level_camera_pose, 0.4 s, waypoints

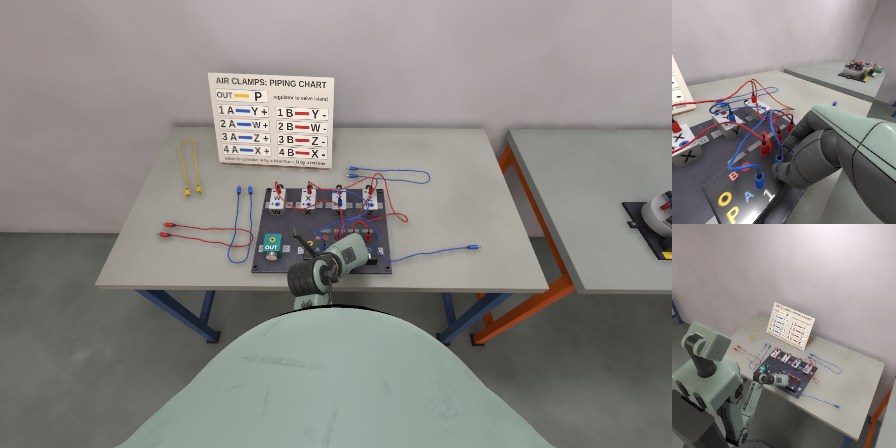R 12 740 418, -17 87 47, 91 -4 41, 2, tips 20 42 148, 22 72 150, 8 54 76, -13 52 67. Base. Head 0 56. Camera 811, 0 83 56, 100 0 0
R503685355483587547591496541002t500500500i500500500m500500500r500500500 B500500500 E500500

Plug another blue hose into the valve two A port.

R504680352484587546591495541012t500491499i499507499m500501504r500498506 B499500500 E499500
